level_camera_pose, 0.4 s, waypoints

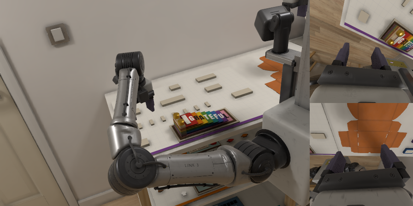R 544 411 1197, 0 100 0, 87 0 48, 94. L -128 497 751, 0 100 0, 84 0 55, 60. Base. Camera 684, -9 53 84, 99 16 0
R636603549500600500587500548094 L468624438500600500584500555060 B500500500

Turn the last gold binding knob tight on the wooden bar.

done
